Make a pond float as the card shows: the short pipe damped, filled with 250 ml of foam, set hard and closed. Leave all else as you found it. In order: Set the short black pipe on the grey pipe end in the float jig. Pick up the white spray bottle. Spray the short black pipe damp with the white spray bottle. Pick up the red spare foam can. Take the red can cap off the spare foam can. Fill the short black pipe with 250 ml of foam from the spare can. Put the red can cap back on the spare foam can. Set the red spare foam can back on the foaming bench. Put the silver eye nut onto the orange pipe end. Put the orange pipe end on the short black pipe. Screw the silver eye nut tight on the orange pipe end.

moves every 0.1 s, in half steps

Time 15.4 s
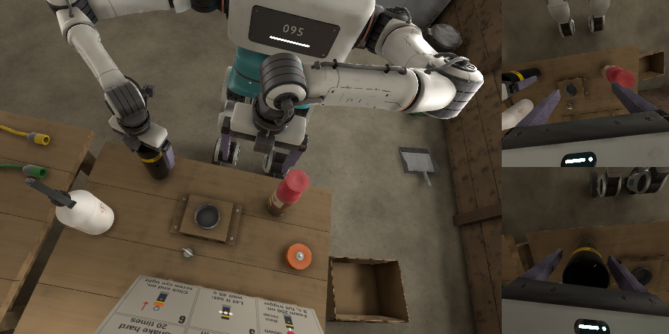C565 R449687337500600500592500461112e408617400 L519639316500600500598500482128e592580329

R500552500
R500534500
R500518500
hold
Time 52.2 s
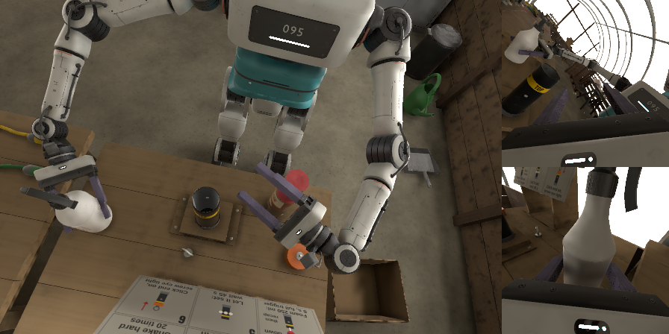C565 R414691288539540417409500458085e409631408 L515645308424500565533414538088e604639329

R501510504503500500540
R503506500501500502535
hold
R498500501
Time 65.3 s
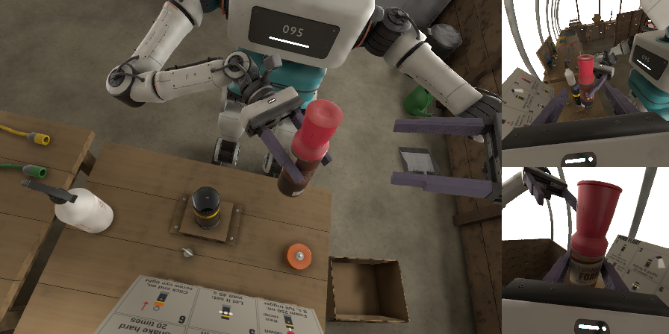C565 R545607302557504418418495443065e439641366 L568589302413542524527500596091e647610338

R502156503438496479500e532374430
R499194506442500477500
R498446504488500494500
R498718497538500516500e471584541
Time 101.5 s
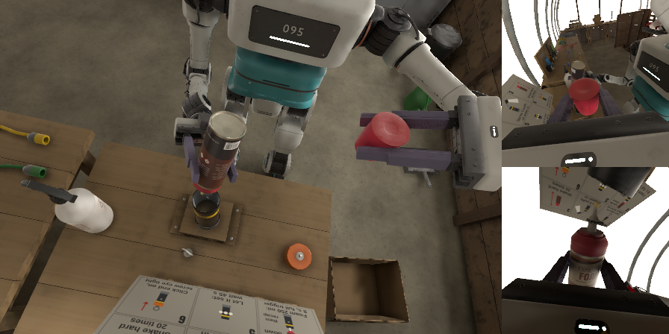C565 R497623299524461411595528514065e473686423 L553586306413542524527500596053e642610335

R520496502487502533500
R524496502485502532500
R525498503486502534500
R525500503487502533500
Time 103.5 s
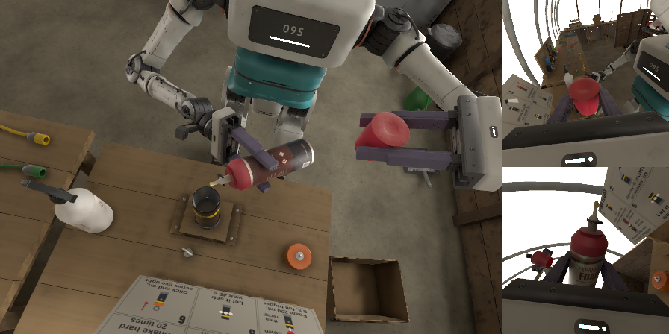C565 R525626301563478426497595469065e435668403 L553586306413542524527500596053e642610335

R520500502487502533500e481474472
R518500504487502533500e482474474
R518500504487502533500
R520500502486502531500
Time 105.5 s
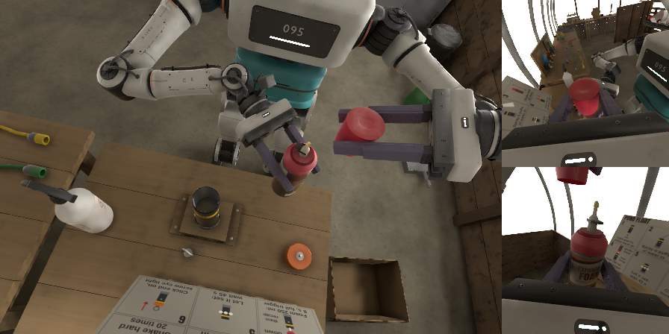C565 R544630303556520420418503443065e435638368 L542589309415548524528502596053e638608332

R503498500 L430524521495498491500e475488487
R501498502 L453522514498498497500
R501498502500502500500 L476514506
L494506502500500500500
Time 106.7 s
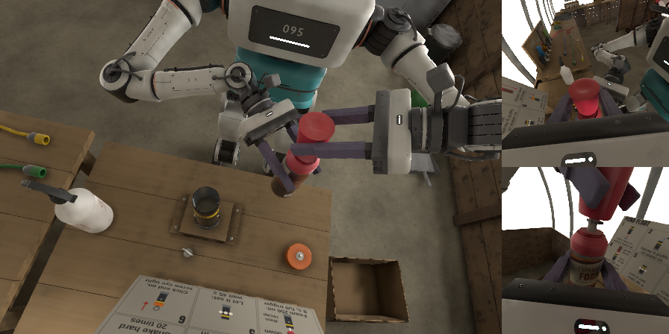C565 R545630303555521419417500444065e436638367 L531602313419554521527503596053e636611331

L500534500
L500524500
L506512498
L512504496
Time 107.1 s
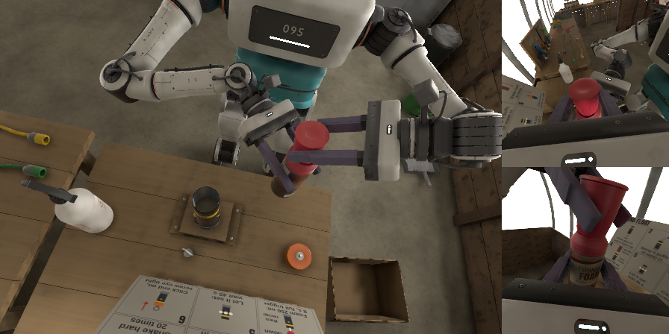C565 R545631303555521419417500444065e436639367 L532607313419554521527503596053e637614332

R500494500498500501500 L512502496504500505500
R498494501 L509500495507500512500
L508502497508500514500
L506502498508500514500
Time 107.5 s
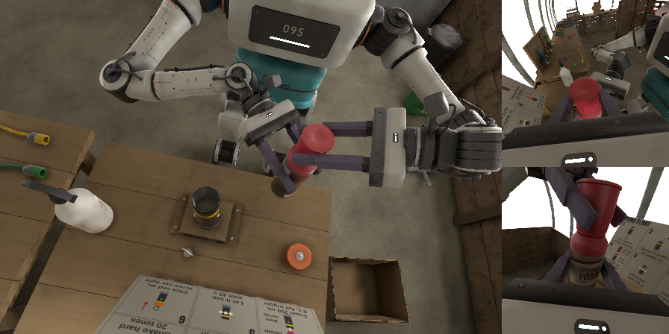C565 R545631303555521419417499444065e437638366 L534607312415547523527501596053e640618334

L500502500
L497506502
L495516504
L497526502
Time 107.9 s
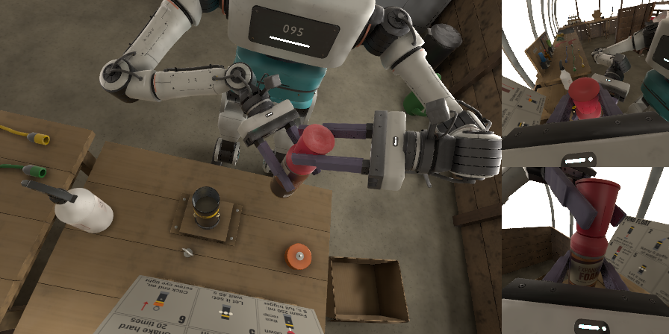C565 R545631303555521419417499444065e436639367 L533607312413543524527501596053e640620335

L498536501503500500500
L498540501
L500538503
hold
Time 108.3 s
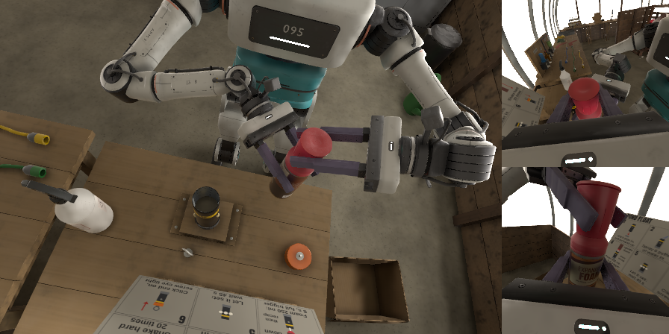C565 R545634303555522420418499443065e436639367 L533610312412541524527501596053e641622336

hold
hold
L498512501
L497494502
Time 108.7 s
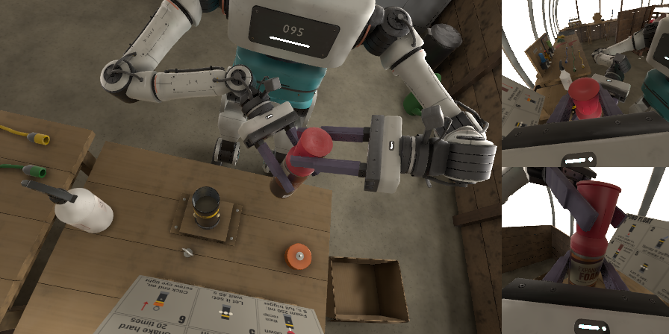C565 R545633303555522419418499443065e437639367 L533609312412542524527500596053e641622335

L497484502
L498482501
L500488500
L500492500
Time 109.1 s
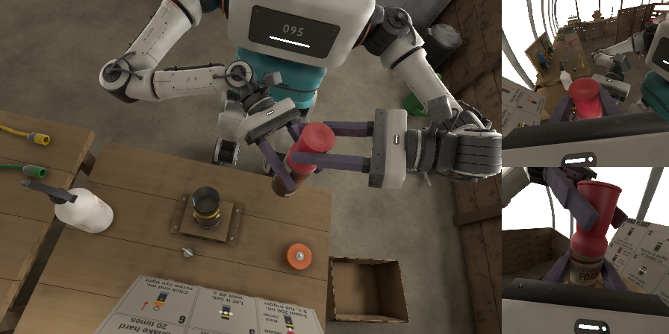C565 R545629303555521419418500443065e437638366 L533606312413543524527500596053e640620334

hold
hold
L501494502500500500537
hold
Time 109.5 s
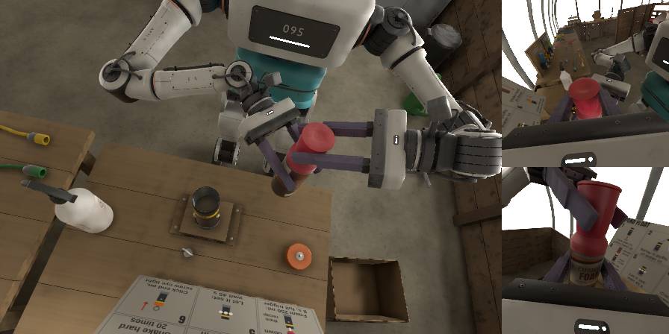C565 R545629303555520419418499443065e437638366 L533606312413543524527501596053e640620334

hold
hold
hold
hold
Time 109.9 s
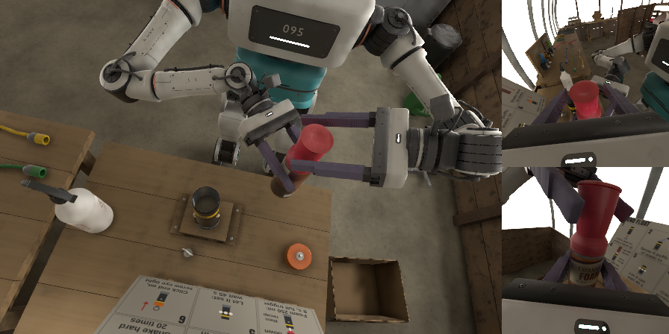C565 R545631303555521419417499444065e436639367 L533605312413543524527500596090e640619334

L510496497
L533484490
L555474485
L568468483
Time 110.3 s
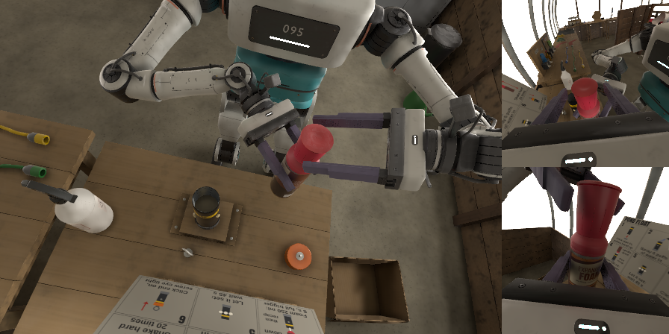C565 R545631303555521419417499444065e436638367 L538602311413543524527500596090e642618335

L565468482
L551474488e519480511
R503514500502496499500 L532484493500500500500e515484509
R511540501503488500500 Le505494504
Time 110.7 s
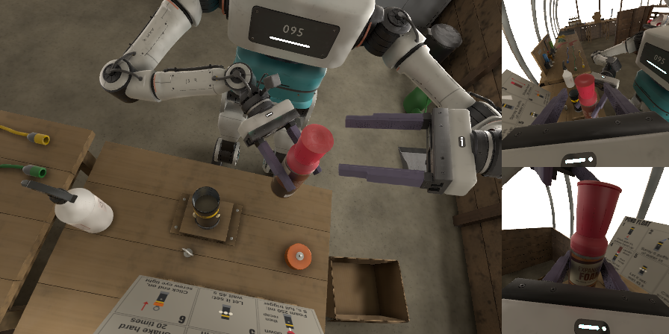C565 R545632303556521420418500443065e436639367 L551596307413543524527500596090e646614337

R515570503501480502500
R519590505500474500500
R521602507500472500500
R522604508498470501500
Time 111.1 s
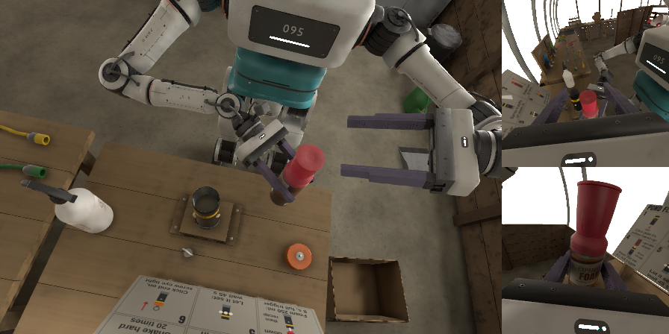C565 R550651303570521431430500429065e432645375 L551596307413543524527500596090e646614337

R522602508498470501500
R522600508500472500500
R517588509500476500500
R508570507500486500500
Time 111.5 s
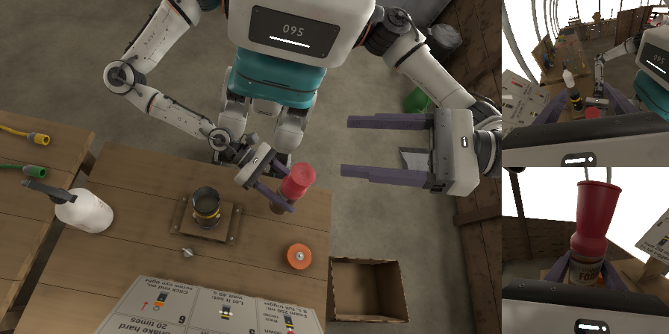C565 R554673305583520448447499415065e433648376 L551596307413543524527500596090e646614337

R504554505500494500500
R502540503
R500526500501500502540
R500510500501500502540
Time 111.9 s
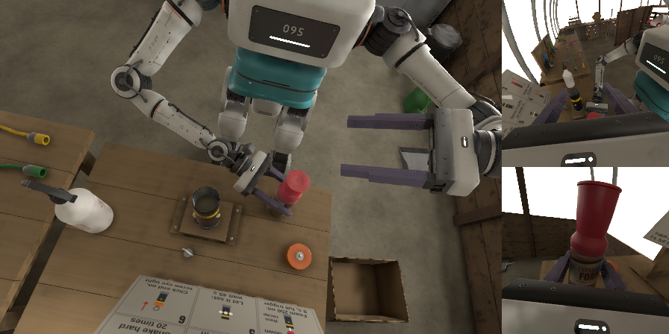C565 R555682305584520450449499414065e435653378 L551596307413543524527500596090e646614337

R498506501501500502540
R498506501500500500540
R500502500500500500530
hold
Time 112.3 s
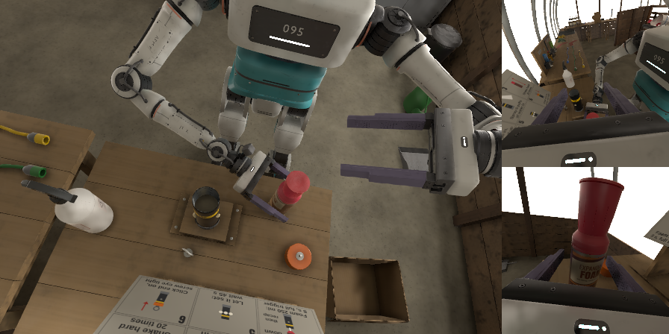C565 R554683305584520450449499414105e435653378 L551596307413543524527500596090e646614337

hold
hold
hold
hold
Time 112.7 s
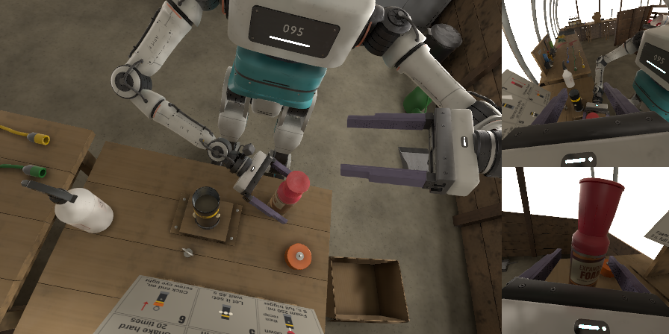C565 R555683305584520450449499414117e435653378 L551596307413543524527500596090e646614337

hold
hold
R477488513
R454476526
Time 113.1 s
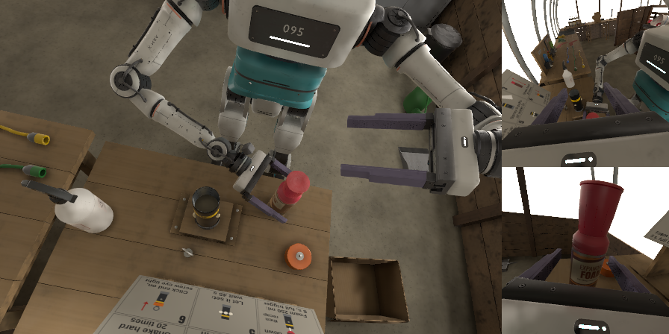C565 R553682306584520450449499414117e434652379 L552596307413543524527500596090e646614337

R439468535
R435466540
R443470534
R458478525
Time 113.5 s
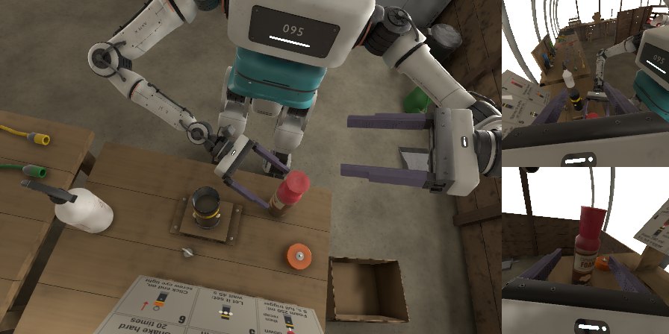C565 R539675314584520450449499414117e421644388 L551596307413543524527500596090e646614337

R480490513
R495498504
hold
hold
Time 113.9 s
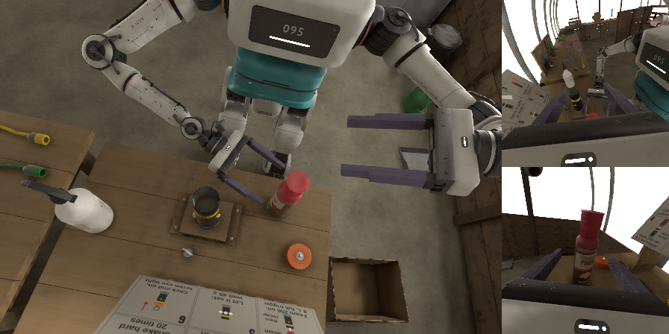C565 R536673316584520450449499414117e419642390 L551596307413543524527500596090e646614337

hold
hold
R489480496506508501460
R477460490512516503460
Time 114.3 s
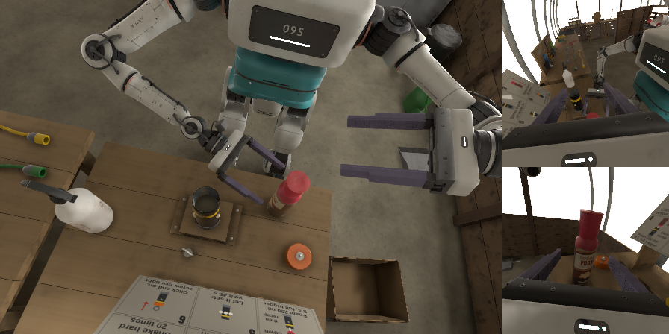C565 R536672316583521448447501415117e418641391 L551596307413543524527500596090e646614337

R469444486516522505460e478446497
R462438484521526504500e479438496
R458438485524526504461e481432495
R454442483525526503500
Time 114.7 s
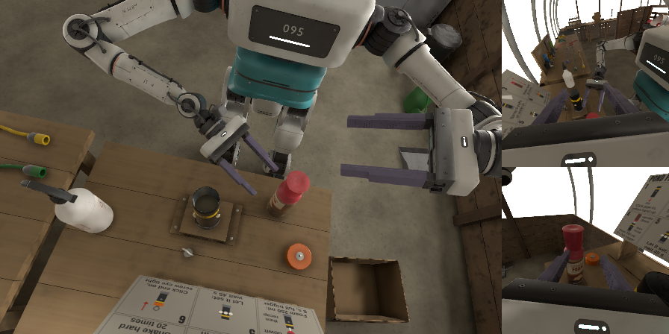C565 R527659312571533438432511427077e414627390 L551596307413543524527500596090e646614337

R452450481525526503500
R450456478525526503500
R448464475525526503500
R448470475527524502500
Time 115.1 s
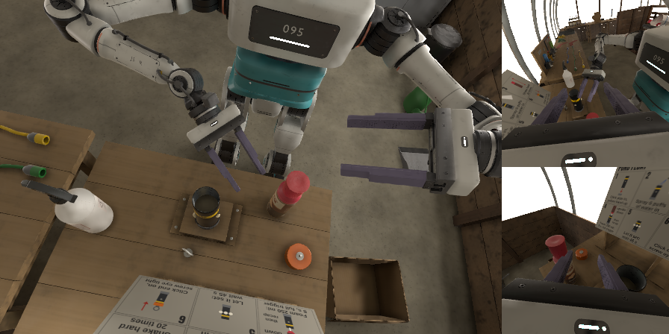C565 R516649308557547433419522446062e412613389 L551596307413543524527500596090e646614337

R445480472527524502500
R445488472527524502500
R447496471527524502500
R445502469526526500500
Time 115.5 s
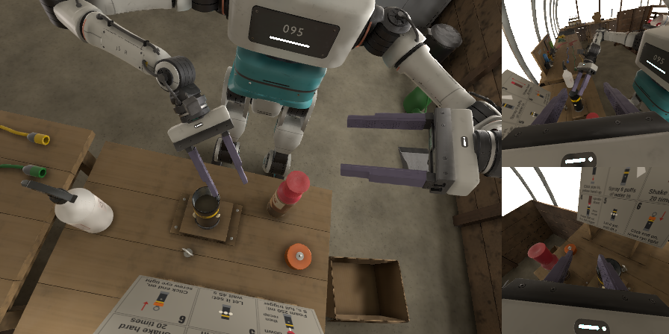C565 R504646301544562435410530467062e412605388 L551596307413543524527500596090e646614337

R447510468526526500500
R449518466528524501500
R451526467528524501500
R453534468526524500500
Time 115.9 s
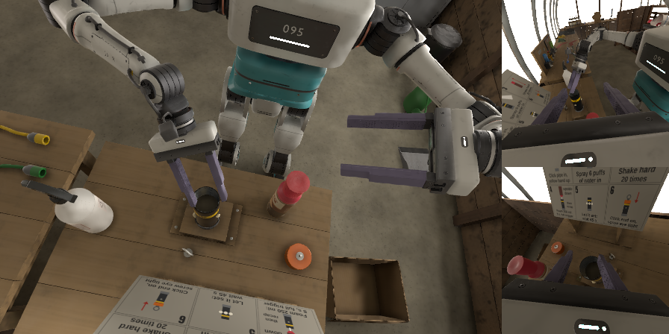C565 R492650294532575442406534492062e415602384 L551596307413543524527500596090e646614337

R457540468526524500500
R460546468527526499500
R465552469527526499500e528500461
R469556471527524499500e529502462
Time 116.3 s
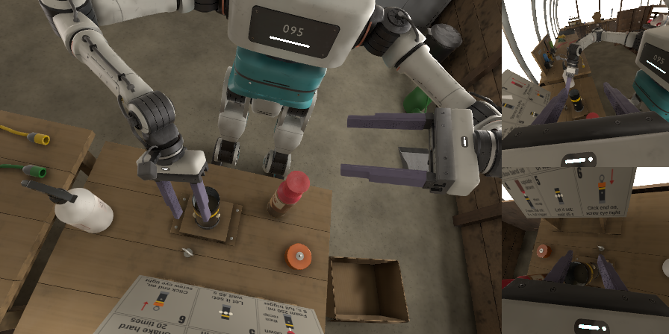C565 R483660287523586454408534517062e420603376 L551596307413543524527500596090e646614337

R472558471527524499500e534508459
R478562472526524498500e538514455
R484566472526524498500
R485570474526524498500
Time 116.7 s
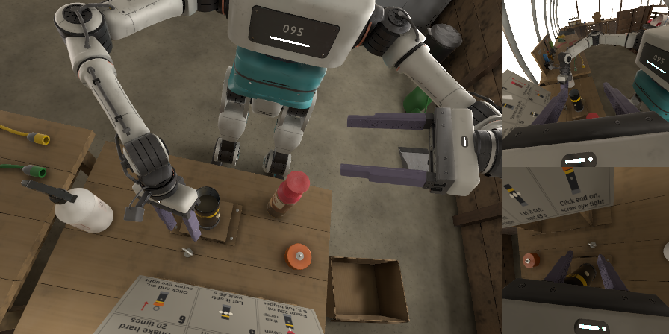C565 R478674281518594470413530541062e429606366 L551596307413543524527500596090e646614337

R488568474526524498500
R492564476523522497500
R495550481517516499500
R496534488513512500500
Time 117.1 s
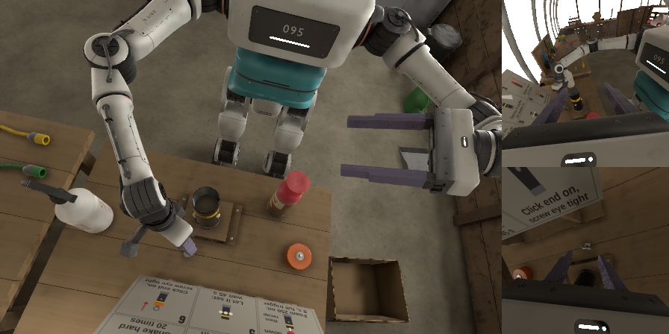C565 R477687276516597485422522558062e441613356 L551596307413543524527500596090e646614337

R498516494
R498504497500502500500
hold
hold
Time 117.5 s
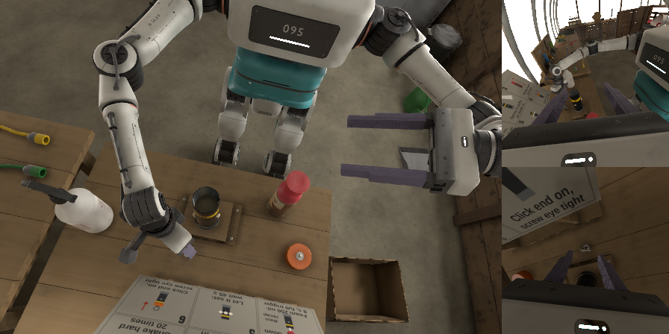C565 R476690275516598487424521561062e444614355 L551596307413543524527500596090e646614337

R500500500
hold
hold
hold
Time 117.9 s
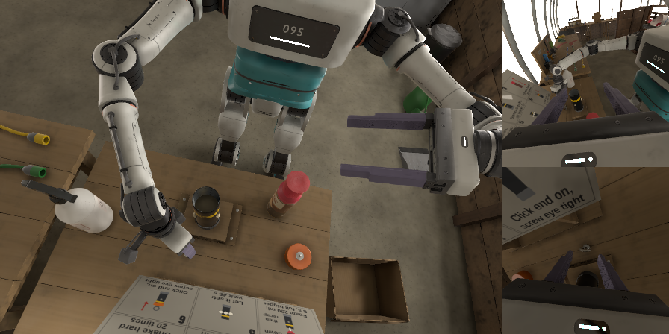C565 R476690275516598487424521561062e443614355 L551596307413543524527500596090e646614337

hold
R499500498
hold
hold
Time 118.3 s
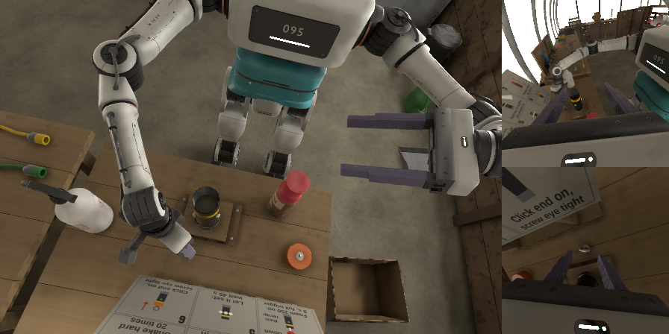C565 R476690275516598487424521561062e444614355 L551596307413543524527500596090e646614337

hold
R506526495
R511554491
R513568490 L502500499
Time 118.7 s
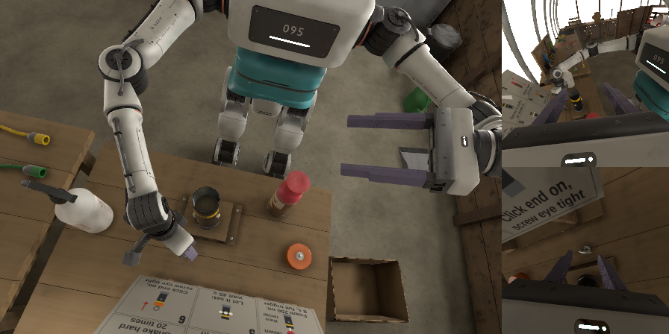C565 R477695274516598487424521561062e446617354 L551596307413543524527500596090e646614337

R511566489e535530486
R511554491
R507536492
R503518498
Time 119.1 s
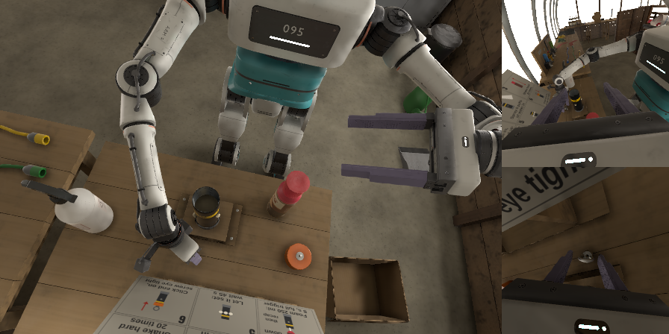C565 R480707272516598487424521561062e453623352 L552596307413543524527500596090e646614337

hold
R500500500
R499500498500500500460
R500500500500500500460
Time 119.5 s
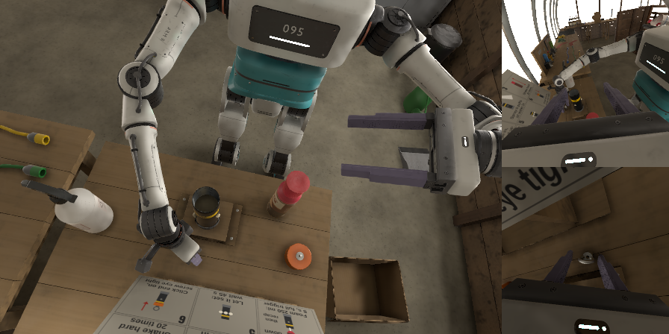C565 R480708272516598487424521561062e453624352 L552596307413543524527500596090e646614337

R500500500500500500460
R498500501500500500460
R500500500500500500462
R500500500
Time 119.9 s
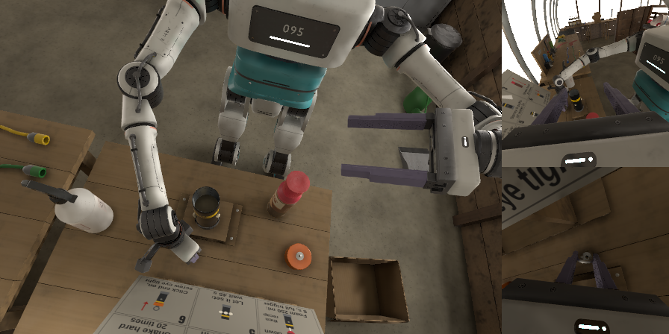C565 R480708272516598487424521561037e453624352 L552596307413543524527500596090e646614337

R500496500
R500474500
R500448500
R500440500
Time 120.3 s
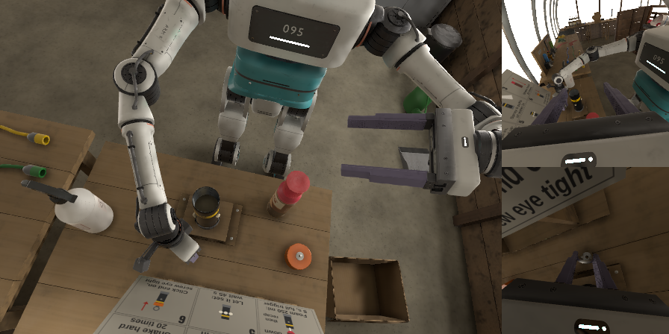C565 R480704272516598487424521561037e451621352 L552596307413543524527500596090e646614337

R500450500
R500472500
hold
hold
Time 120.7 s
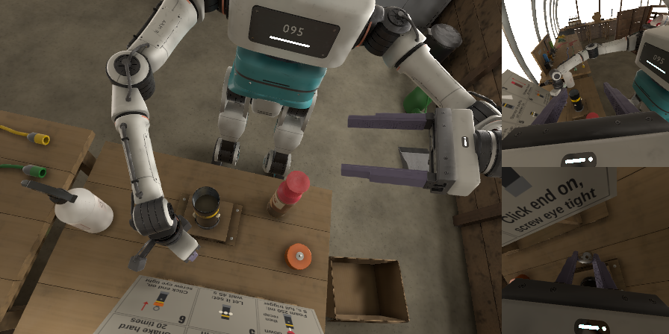C565 R480696272516598487424521561037e449618352 L552596307413543524527500596090e646614337

hold
R486478511500506500500
R470454526500512500500e449464522
R454434538500518500500
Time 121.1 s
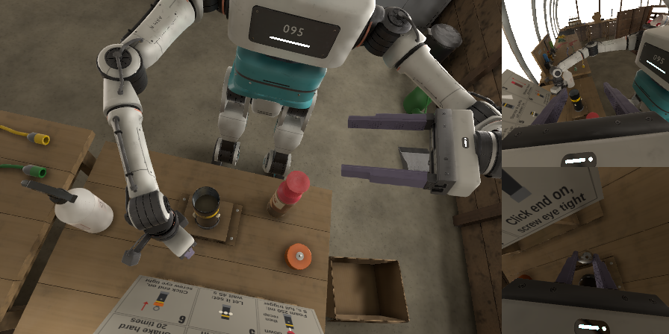C565 R476691275515598486426521565037e443614355 L552596307413543524527500596090e646614338

R449426545500520500500
R444424546502522499500
R444422546502522499500
R446420547502522499500
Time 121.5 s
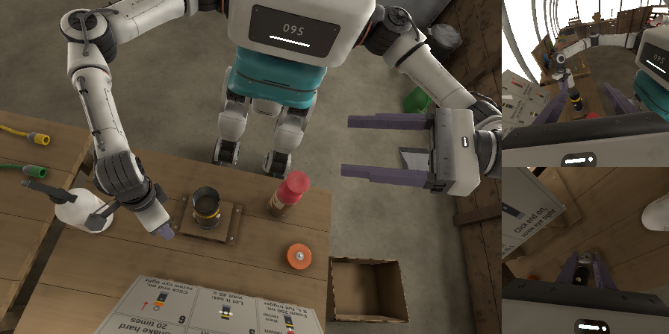C565 R464674284513598483438522576037e428605366 L552596307413543524527500596090e646614338

R446420547503522500500e458460550
R444420546503522500500e466460547
R444420546503522500500e468466550
R446420547500522500500
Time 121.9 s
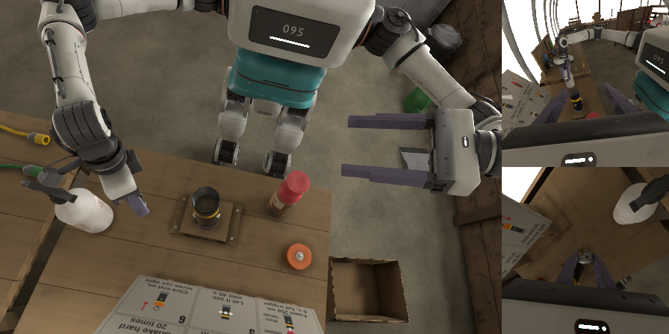C565 R452656295510598481452521585037e420597378 L552596307413543524527500596090e646614337

R446422547500522500500
R444424546503522500500
R448428543503520500500
R459440535500516500500
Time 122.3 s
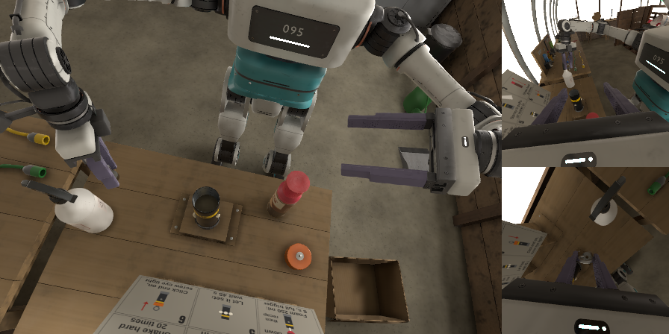C565 R440639305507598480467521592037e414592388 L552596307413543524527500596090e646614337

R471458525500512500500
R484478512
R495494504501502502500
hold
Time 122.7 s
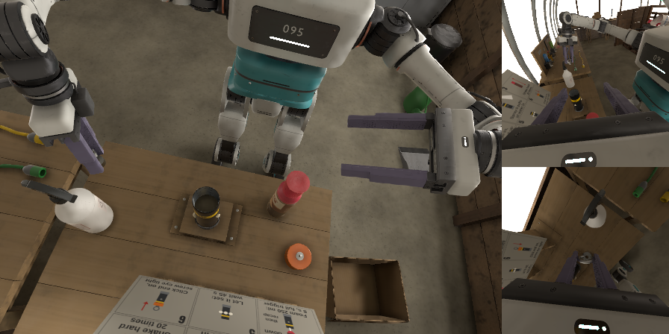C565 R436633309505598480472521594037e413591391 L552596307413543524527500596090e646614337

R502500499
L500504497500500500522
L504528489498500494500
L508558478497500487500
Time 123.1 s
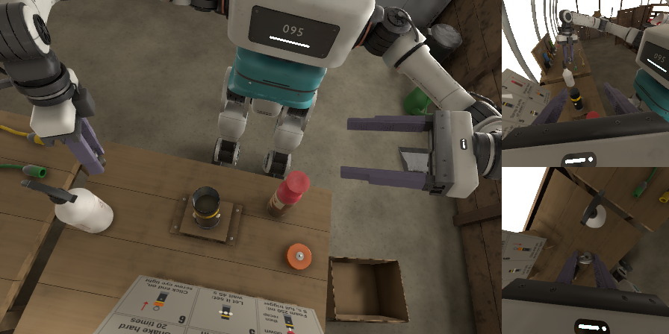C565 R436633309505598480472521594037e413591391 L552598306414545524527500596090e646614337

L513582467495500481500
L518596461493502478500
L518602458493502478500
L518602458493502478500
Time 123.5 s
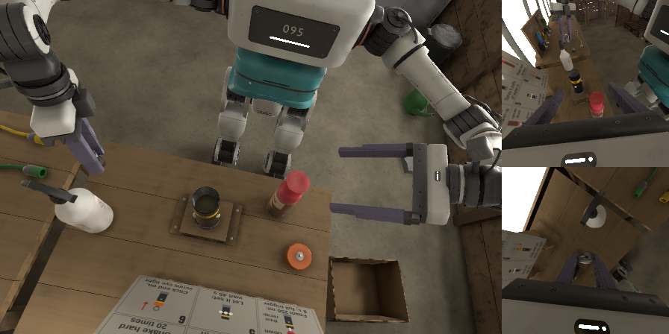C565 R436633309505598480472521594037e413591391 L555619298422558523528500596112e644617337

L519602460493500478500
L519602460492500476500
L520602457493502475500
L520602457493502475500
